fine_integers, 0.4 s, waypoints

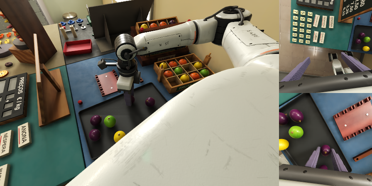R 409 -246 37, 0 1 -100, 62 -79 0, 44. L 364 249 279, 0 0 -100, 0 -100 0, 128. Base. Head -42 52. Camera 126 -50 515, 46 -41 -79, -67 -74 0
40855,-24624,3719,-29658,-10240,-97,4381,36390,24864,27945,31408,28,3,12800,0,0,0,-7323,9078

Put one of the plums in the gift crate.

40714,-24902,5684,-29655,-10243,-111,4189,36387,24864,27949,31408,29,4,12800,4,0,0,-7299,9082
